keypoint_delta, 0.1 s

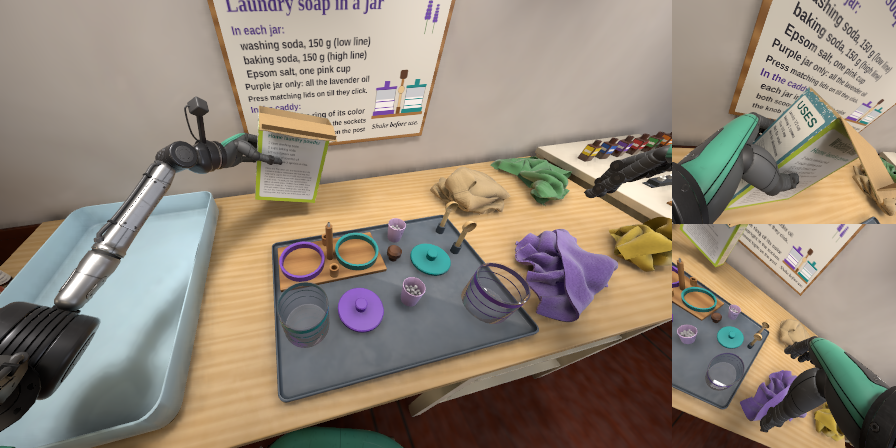R 408 215 235, 0 100 0, -21 0 98, 96, tips 15 -12 123, 21 106 124, 4 106 125, -13 107 122, -28 104 102. L -156 291 558, 88 42 23, 26 -1 -96, 49, tips 13 -14 124, 20 -77 125, 3 -78 125, -13 -78 121, -27 -78 109. Base. Head 3 37. Camera 498, 0 70 72, 100 1 0

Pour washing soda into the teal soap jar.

R500500499t500500500 L500481500496500514504500485t505469492i501516497m501509498r500503500l500502500 B500500500
